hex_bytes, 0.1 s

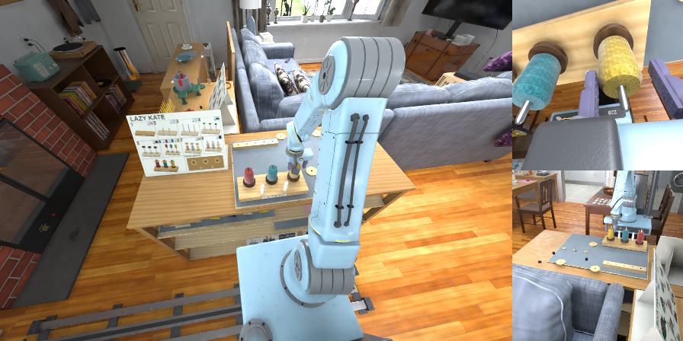R 153 583 477, 1 100 -2, 99 -1 14, 54. Base. Head -10 52. Camera 716, 0 79 62, 100 0 0

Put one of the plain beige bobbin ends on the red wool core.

80C8227398008008003F0800800800800800
